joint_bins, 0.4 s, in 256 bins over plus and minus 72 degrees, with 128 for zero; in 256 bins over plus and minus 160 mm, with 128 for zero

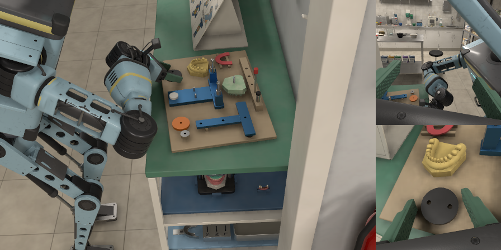R joints 91 24 -91 130 16 -84 -104, 436 23 29, 68 37 -64, 48 -88 0, 68. L joints 87 38 -1 111 -47 82 -26, 371 193 448, -14 -99 -7, -97 15 -18, 110. Torso joints 408. Camera 514 -1193 990, -3 71 -70, 100 -3 -6

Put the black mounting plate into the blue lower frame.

128 128 128 128 128 128 128 66 128 128 128 128 128 128 128 255 128
